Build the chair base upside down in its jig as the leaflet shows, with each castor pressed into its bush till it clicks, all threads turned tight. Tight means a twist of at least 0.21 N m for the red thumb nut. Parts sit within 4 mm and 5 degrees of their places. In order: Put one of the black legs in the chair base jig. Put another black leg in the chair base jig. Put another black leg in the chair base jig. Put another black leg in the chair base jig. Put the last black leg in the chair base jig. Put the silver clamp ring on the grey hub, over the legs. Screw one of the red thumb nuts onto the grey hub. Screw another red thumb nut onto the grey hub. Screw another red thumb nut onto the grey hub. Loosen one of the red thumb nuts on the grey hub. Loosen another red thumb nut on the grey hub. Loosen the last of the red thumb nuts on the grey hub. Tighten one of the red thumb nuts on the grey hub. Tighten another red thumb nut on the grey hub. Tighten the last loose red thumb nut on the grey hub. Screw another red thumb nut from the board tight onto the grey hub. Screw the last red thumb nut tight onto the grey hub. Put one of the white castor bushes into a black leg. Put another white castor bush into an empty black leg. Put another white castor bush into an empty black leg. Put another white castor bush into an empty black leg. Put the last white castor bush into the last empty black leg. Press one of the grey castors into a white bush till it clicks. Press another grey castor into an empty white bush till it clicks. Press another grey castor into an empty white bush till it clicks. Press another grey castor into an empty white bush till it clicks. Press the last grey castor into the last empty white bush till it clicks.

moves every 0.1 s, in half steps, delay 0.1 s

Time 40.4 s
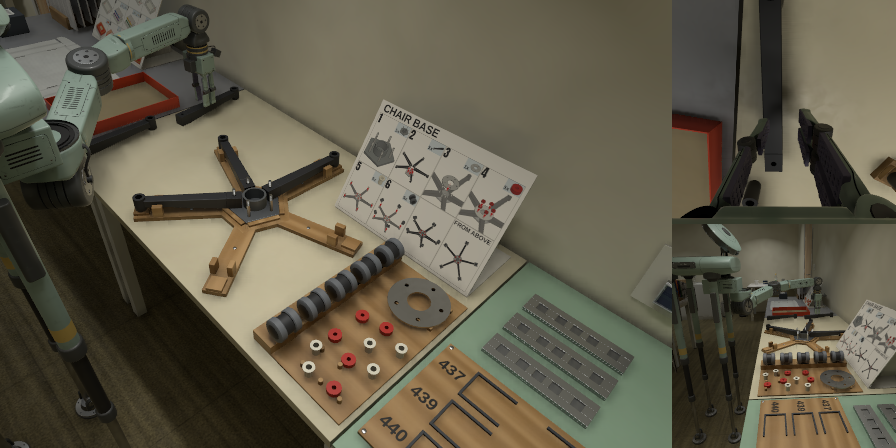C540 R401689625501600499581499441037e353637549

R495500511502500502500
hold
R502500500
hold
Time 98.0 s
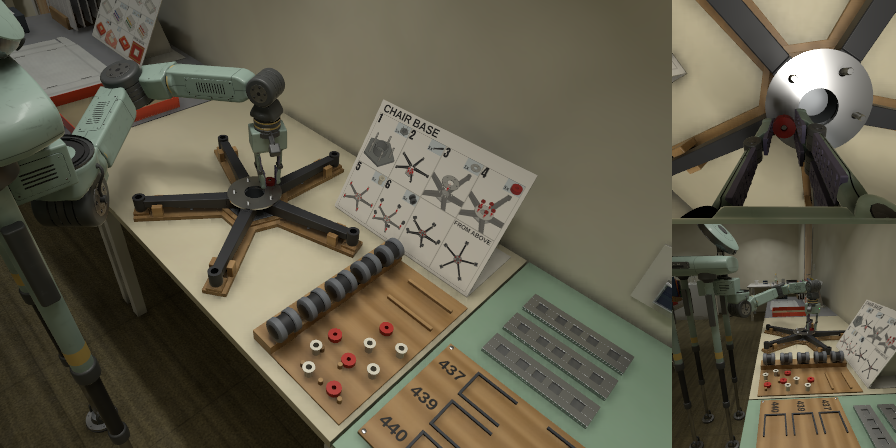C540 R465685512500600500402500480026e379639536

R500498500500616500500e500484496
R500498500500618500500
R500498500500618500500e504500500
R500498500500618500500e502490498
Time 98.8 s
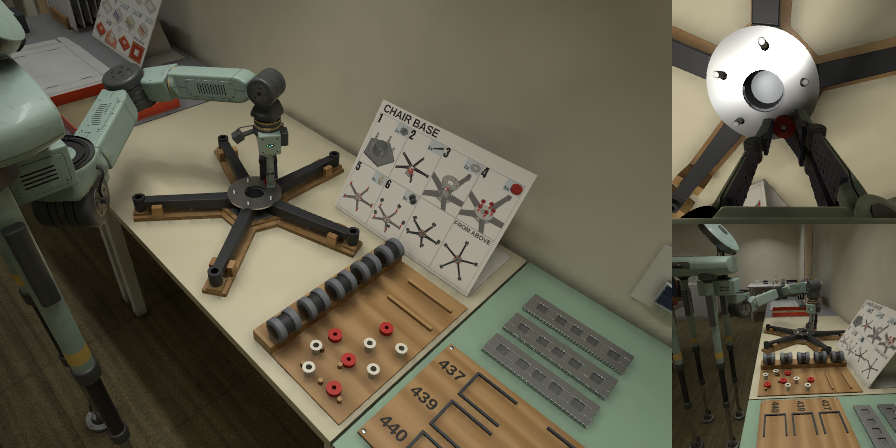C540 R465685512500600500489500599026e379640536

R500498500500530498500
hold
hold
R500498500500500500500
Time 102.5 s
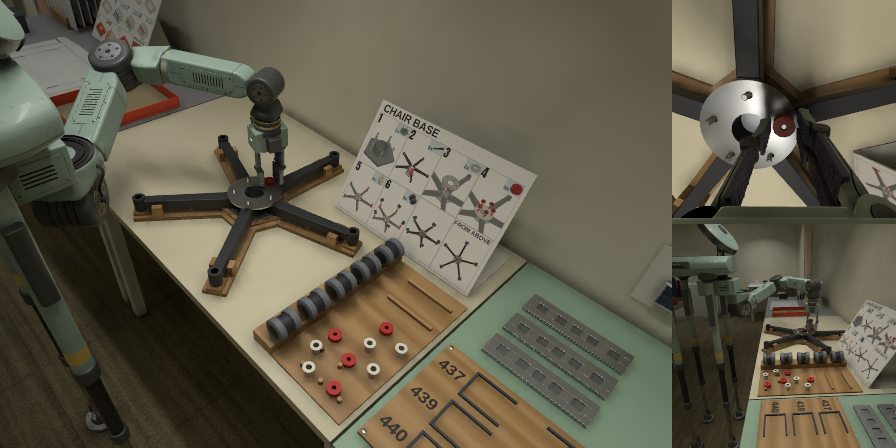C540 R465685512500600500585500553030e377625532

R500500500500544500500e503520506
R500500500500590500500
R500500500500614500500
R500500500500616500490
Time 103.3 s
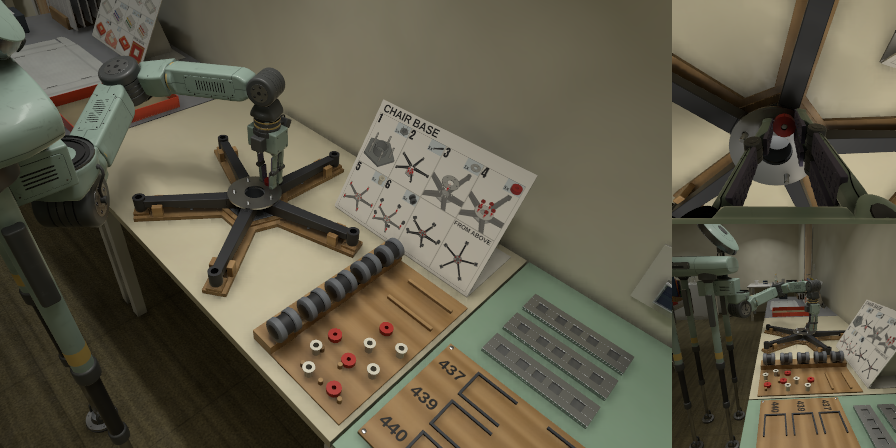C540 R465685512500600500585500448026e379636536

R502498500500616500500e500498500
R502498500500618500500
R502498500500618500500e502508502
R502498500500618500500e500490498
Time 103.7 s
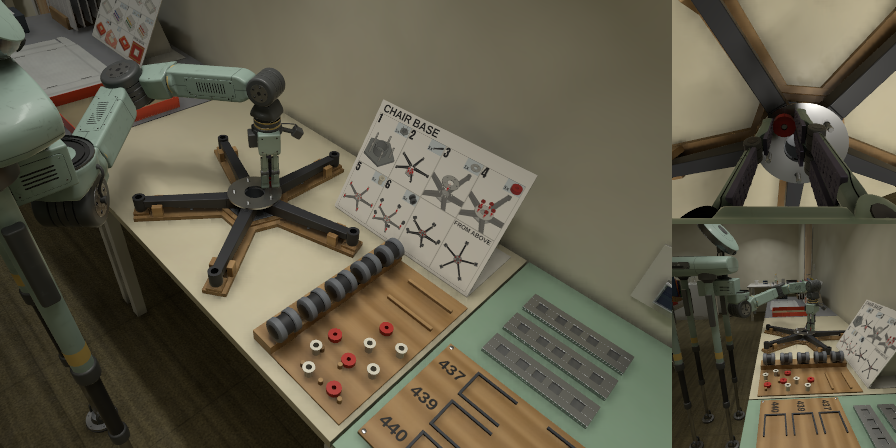C540 R465685513500600500509500400026e379638536

R502498500500618500500
R500498500500618500500
R500498498498616500500e496498500
R500498498498618500500e498490498
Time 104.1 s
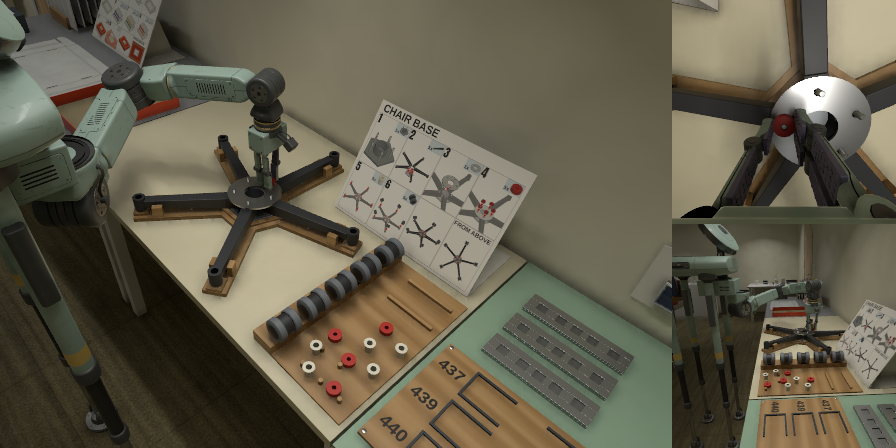C540 R465685513500600500432500426026e379640536

R500498498500618500500
R500498498500616500500e502492498
R500498498500618500500
R500498498500618500500
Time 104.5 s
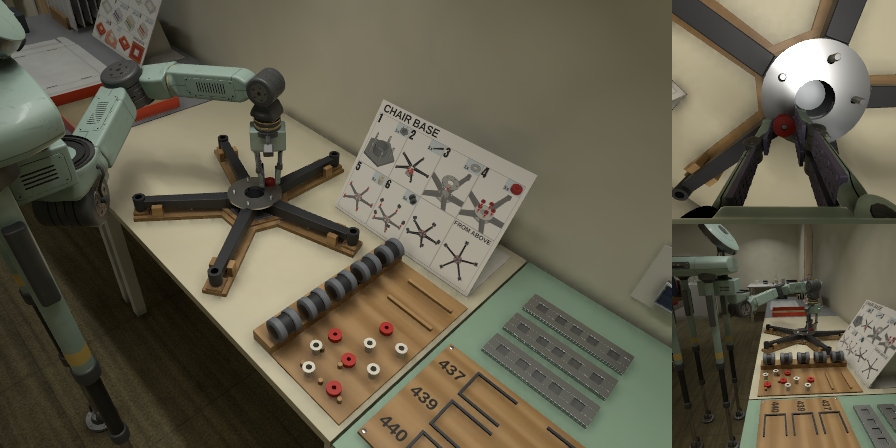C540 R465685513500600500400500501026e379638536

R500498498500618500500e500500500
R500498498500616500500e496488498
R500498498500616500500
R498498500500620500500
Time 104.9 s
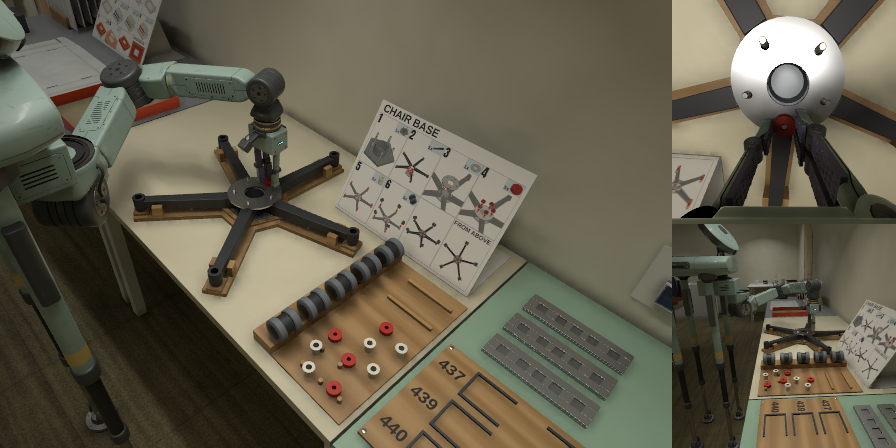C540 R465685513500600500433500574026e379638536

R498498500500618500500
R498498500500608500500
R500498500500572500500
hold
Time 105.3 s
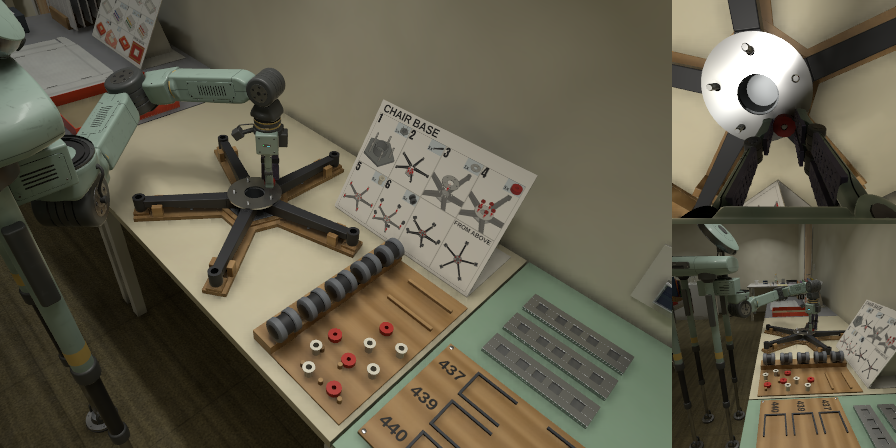C540 R465685512500600500505500600026e380643537

hold
hold
R498498500500454500510
R498498500500408500508
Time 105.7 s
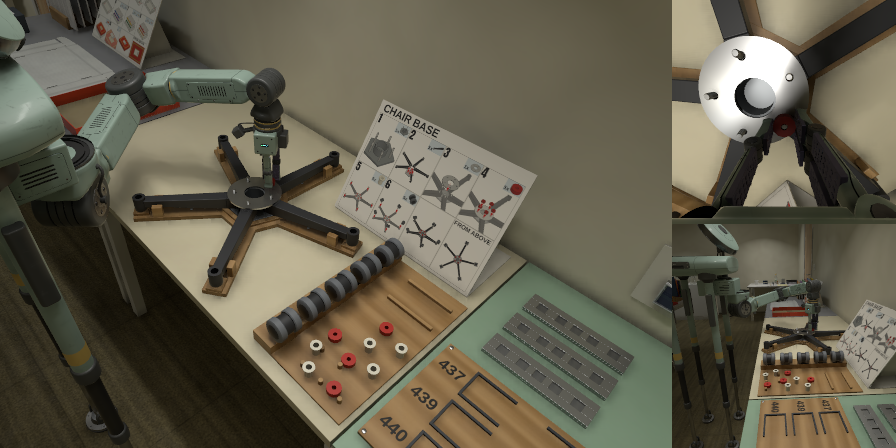C540 R465685512500600500508500600026e380644537

R498498500500386500500
R500500500500384500500
R500500500500380500500
R500500500500382500500
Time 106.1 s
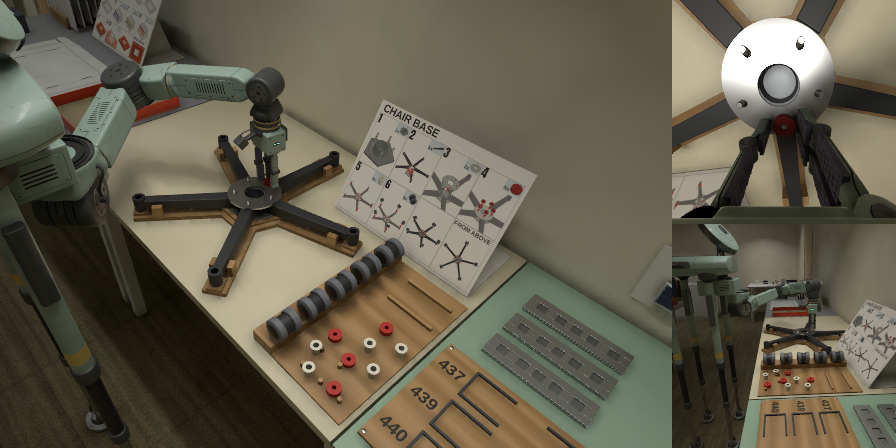C540 R465685512500600500434500575034e379639536

R500500500500384500500
R500500500498382500500e493462491
R500500500498382500500
R500498500500382500500
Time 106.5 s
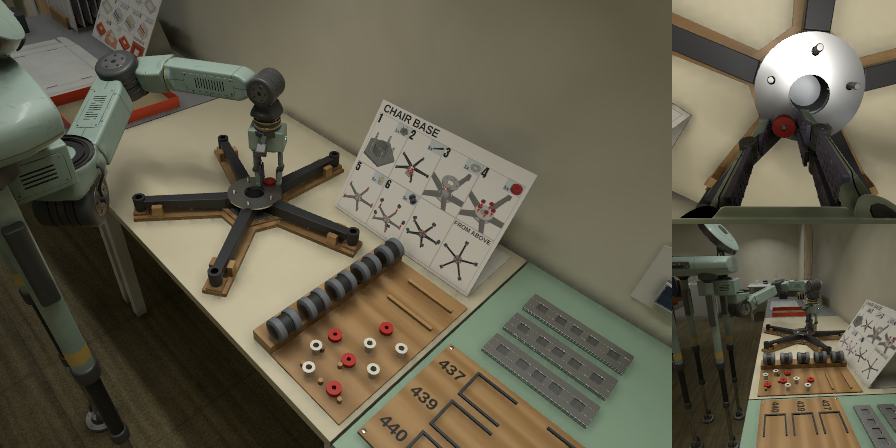C540 R465685512500600500400500501034e378632535

R500500500500384500500
R500500500500384500500e497484494
R500500500500384500500e498498498
R500500500500384500500e498496498
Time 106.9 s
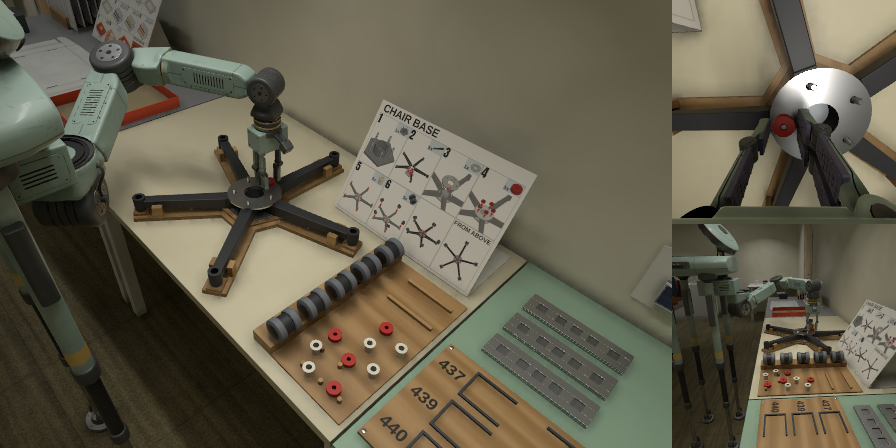C540 R465685512500600500432500427034e377626533

R500500500500382500500e500504502
R500498500500382500500
R500500500500382500500e500508502
R500500500500384500500e500502500
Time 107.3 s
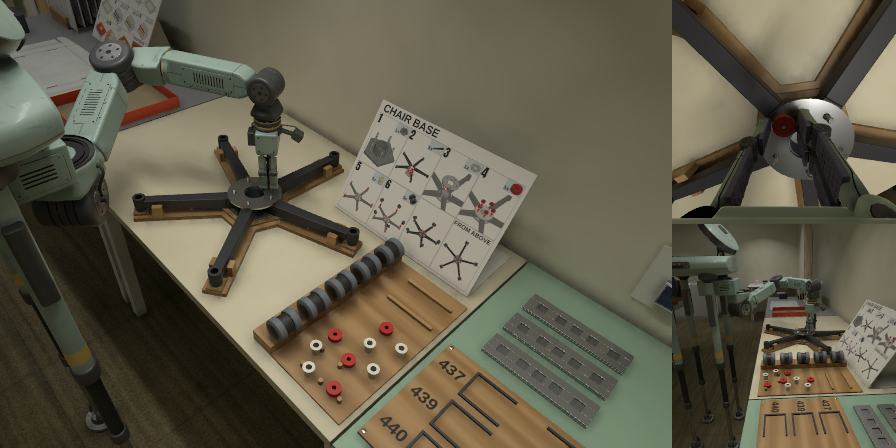C540 R465685513500600500509500400034e377625533

R500502500500382500500e500506502
R500500500500380500500e500500500
R500500500500384500500
R500500500500384500500e502500500
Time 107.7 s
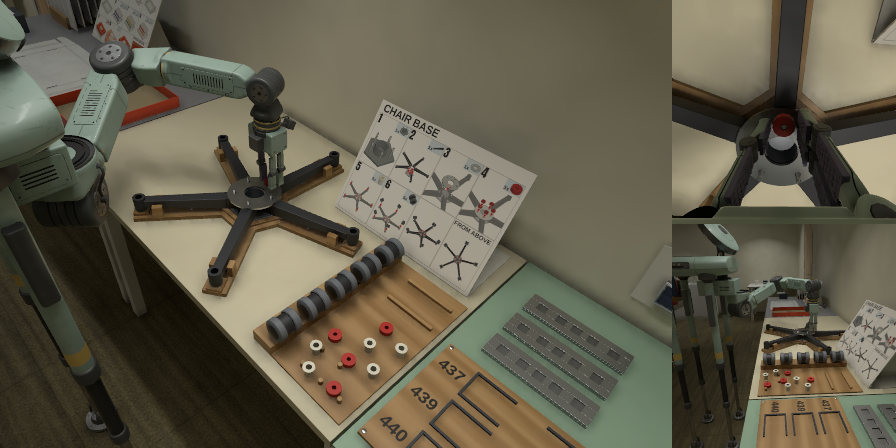C540 R465685512500600500574500432034e377626533

R500498500500380500500e502500500
R500500500500382500500e502510504
R500500500500382500500e502500500
R500500500500392500466
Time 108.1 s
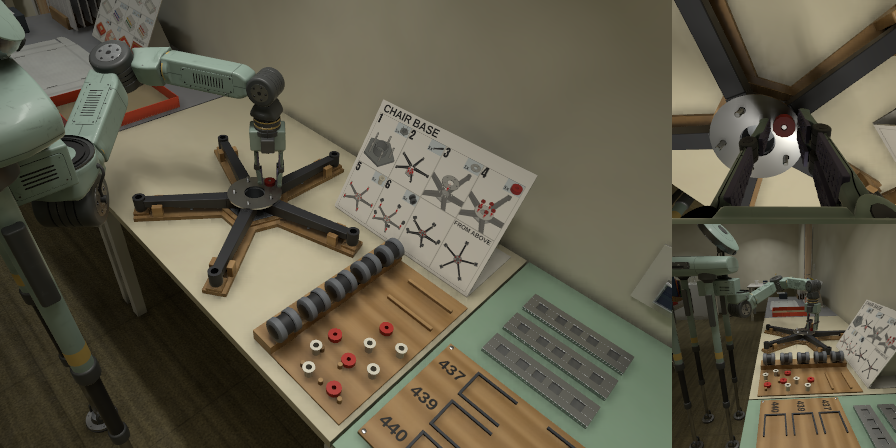C540 R465685513500600500598500520034e377626533

R500500500500434500500
R500500500500482500500
R500500500500542500500
R500500500500586500500e503534512
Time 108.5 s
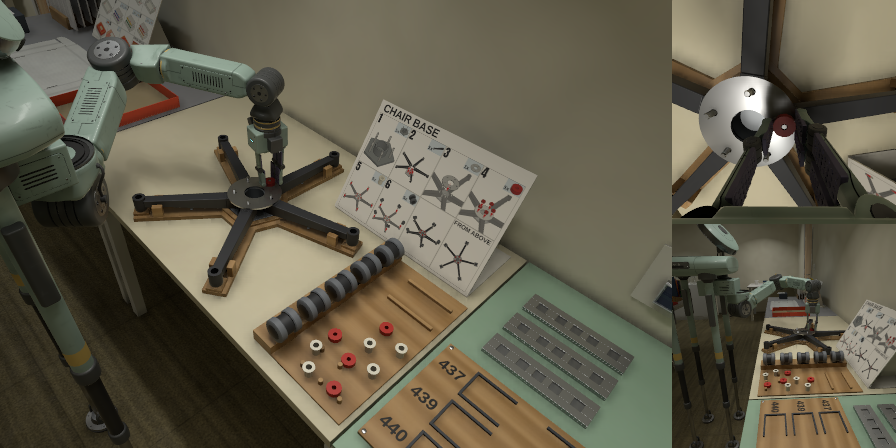C540 R465685512500600500585500553027e377624532

R500500502500610500500
R502500500500616500500
R502500500500616500500
R500500498500616500500
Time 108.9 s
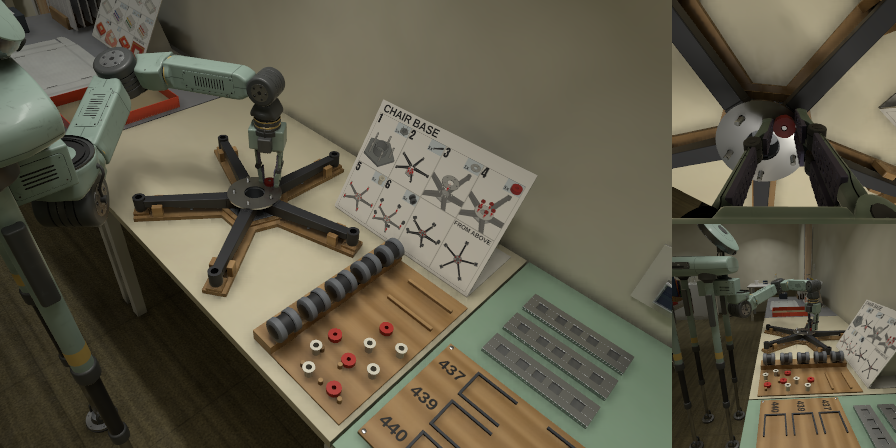C540 R465685513500600500600500490027e377630534

R500500498498618500500
R500500498500616500500
R498500498500620500500e509536507
R498500498500620500500e502516504
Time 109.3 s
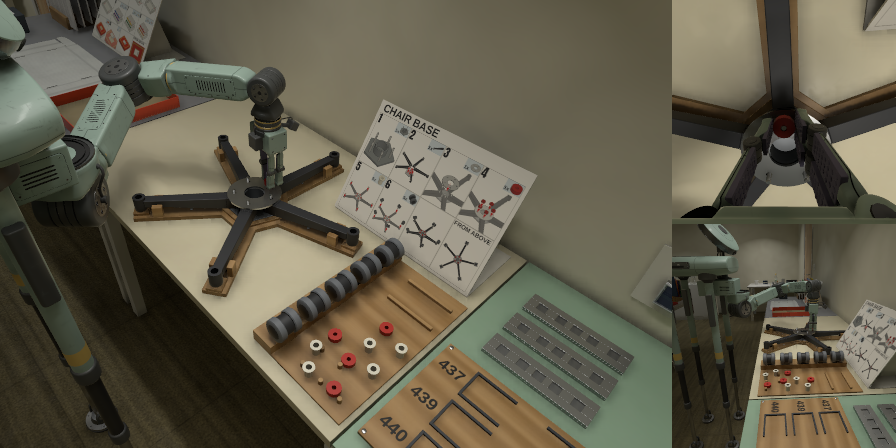C540 R465685513500600500555500417028e379636536

R500502498498618500500e498500500
R500502498498616500500
R498500498500618500500e500512502
R498500500500618500500e500492498
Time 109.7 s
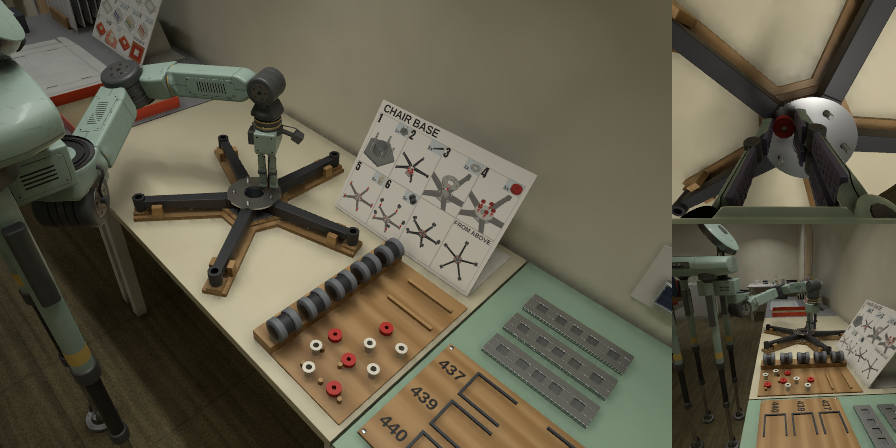C540 R465685512500600500478500402027e379638536

R500500500500618500500
R500500500500616500500
R498500500500616500500e496498500
R498500502500616500500e498490498
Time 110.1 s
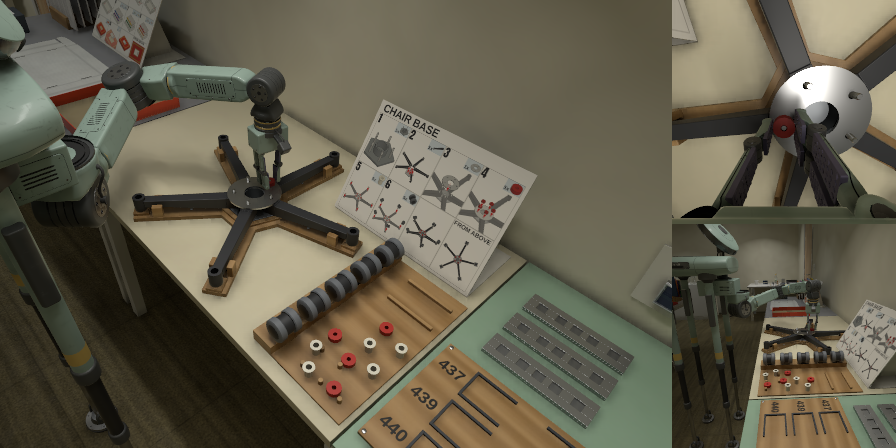C540 R465685512500600500414500449028e379639536

R500500500500618500500
R500500500502616500500e500500500
R500500502502616498500e498492498
R500500502500616500500
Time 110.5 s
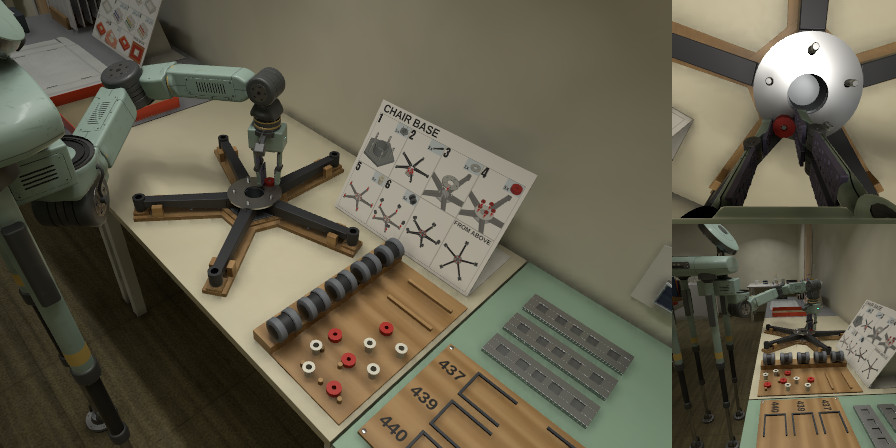C540 R465685512500600500403500526027e379639536

R498500498500618500500e502510502
R500500500500618500500e498492498
R500500502502616500500
R502500502500612498500
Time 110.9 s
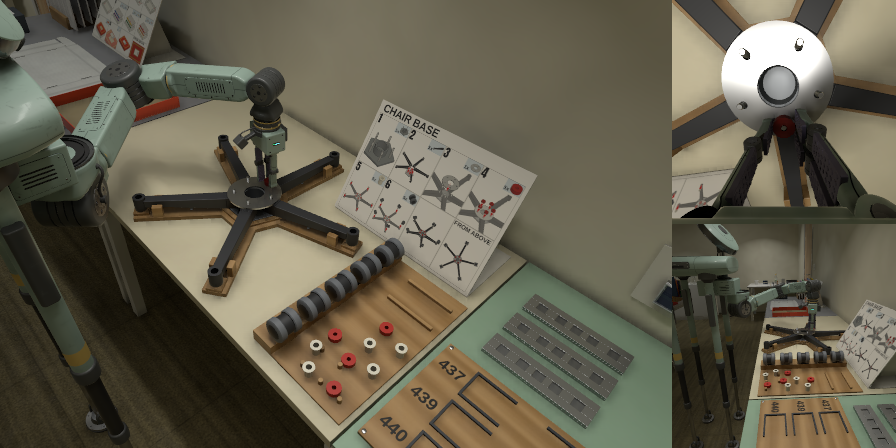C540 R465685512499600500452500588027e379638536

R500500500500586500500
R500500500500560500500
R502500500500534500500
R502500500500520500500
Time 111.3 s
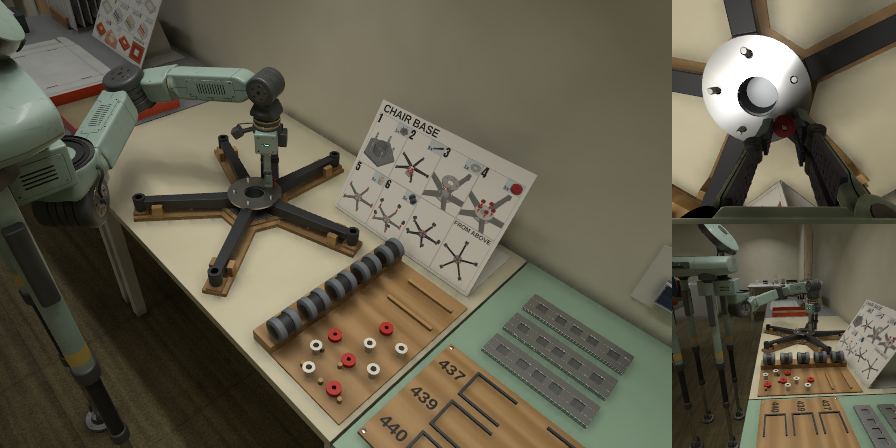C540 R465685512500600500504500600026e380641537

hold
hold
hold
R502500500500502498510
hold
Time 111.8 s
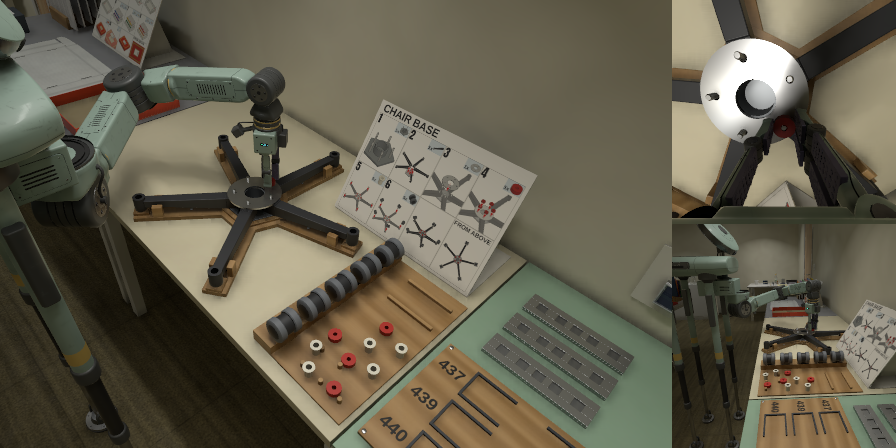C540 R465685513499600500510500600026e380642537

hold
R502500500500502500500
hold
hold
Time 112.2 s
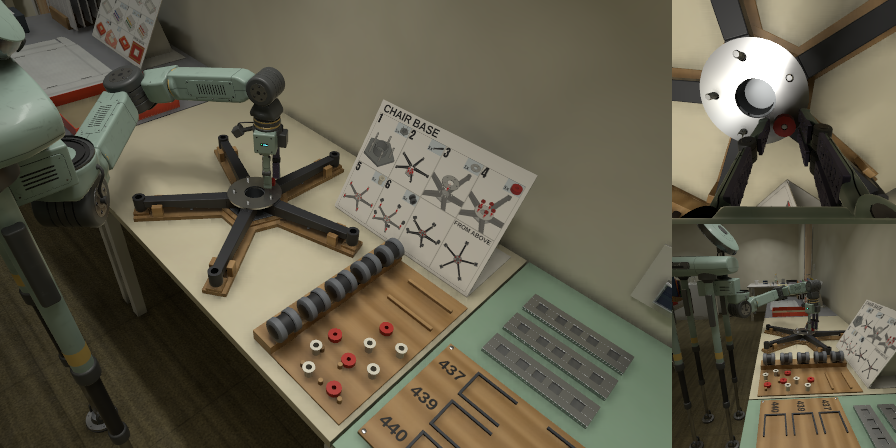C540 R465685512500600500511500599036e380642537

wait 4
R500502500
hold
hold
hold
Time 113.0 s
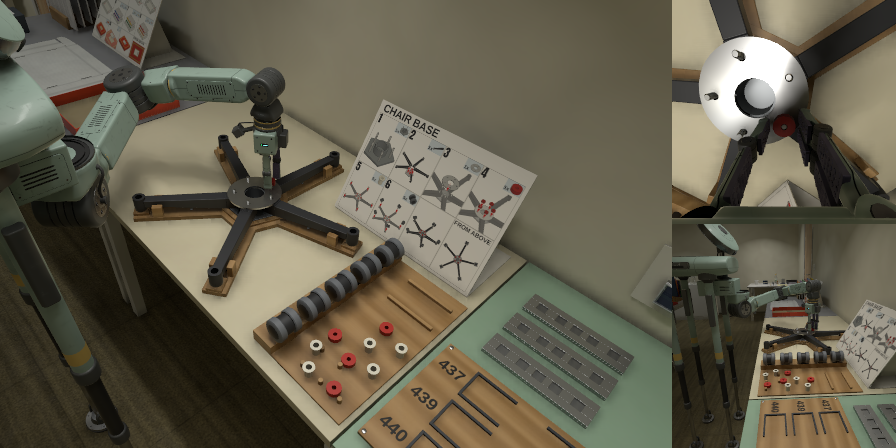C540 R465685513500600500511500599036e380642537

R500488500
R500474498500498500500
R507462489500490500500
R515460474500480500500
R534472448500458500500
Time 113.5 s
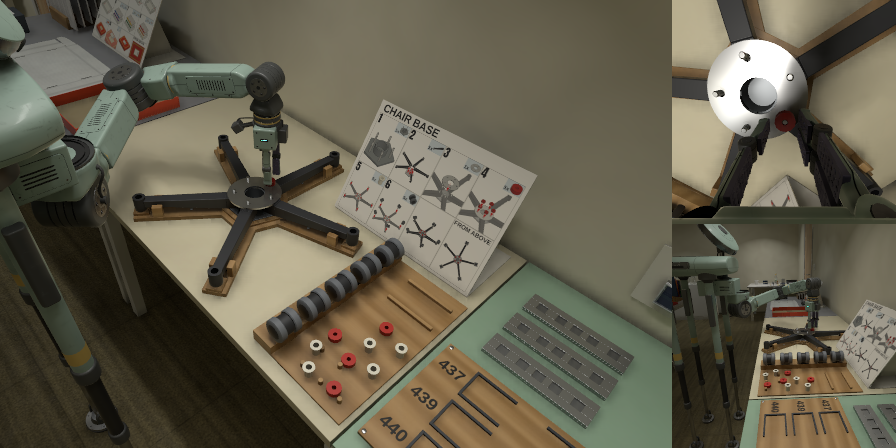C540 R465681512500600500509500600036e381639536

R550490424500436500500
R565500402500418500500
R572500391500408500500e594448463
R574498387500404500500e597446455
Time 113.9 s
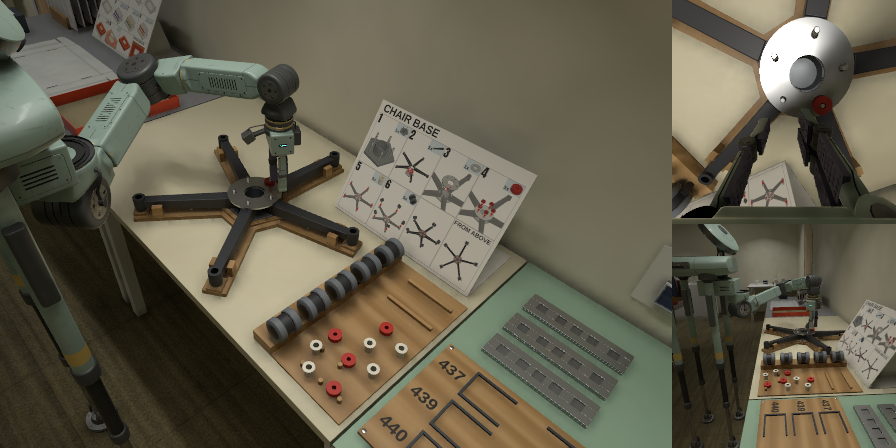C540 R475677497500600500468500595036e393632533

R573500385500402500500
R574500387498404498500e602484446
R575500387500404498500e604496440
R575500387500404498500e603502434
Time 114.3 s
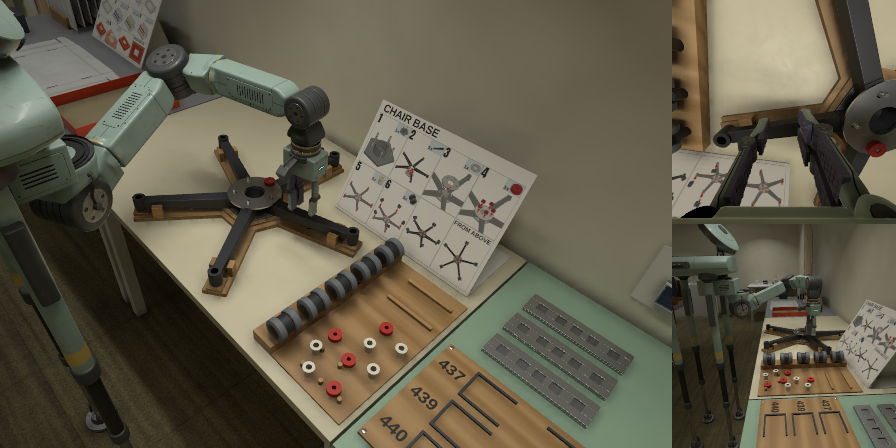C540 R490677474499600500415499553036e415623522

R577500382500402498500e602506426
R574502387500402498500e593502417
R575502385500402498500
R574500387500404498500
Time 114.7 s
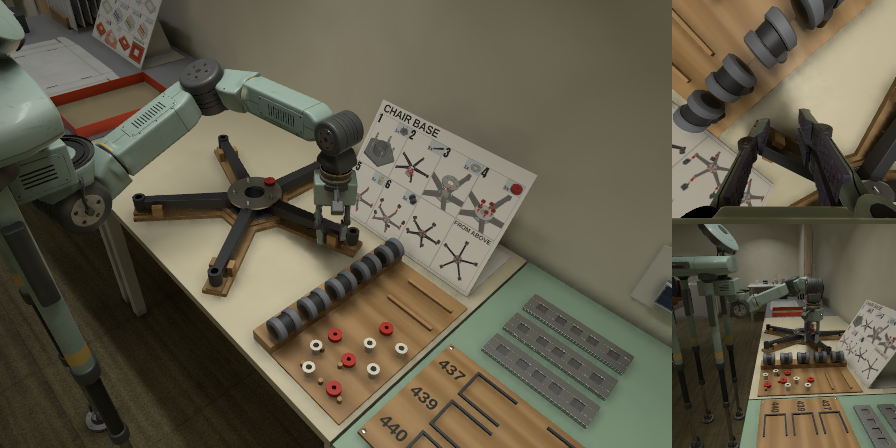C540 R506677450499600500401499486036e436624506

R577500382500402498500
R576506389500404498500
R572516391500406498500
R563542404500418496500
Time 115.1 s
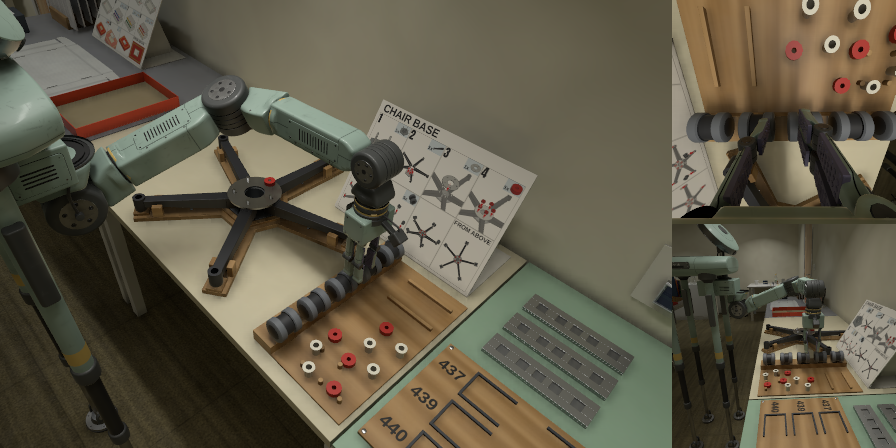C540 R521677426499600500432499426036e452622483

R555562419500430496500
R536560449500454498500
R519540474500476498500
R507520493
